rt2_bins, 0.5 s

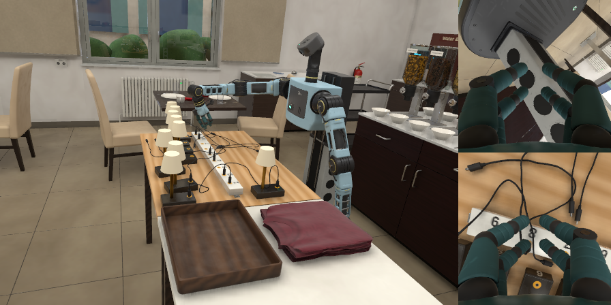R 536 -276 918, -35 -12 -93, -33 94 0, 11, tips 18 -14 131, 19 13 131, -19 14 131, -19 -14 131. L -26 224 473, -10 -77 -63, 66 -53 53, 17, tips 19 17 131, 19 -17 131, -19 -16 131, -19 17 131. Base. Camera 966 1540 1465, -29 -89 -36, -96 28 7

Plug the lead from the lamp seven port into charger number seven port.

0 127 128 110 128 126 128 228 128 128 128 128 128 128 128 128 128 128 128 128 128 128 128 128 128 128 215 128 128 128 128 128 128 128 128 128 128 128 128 128 128 128
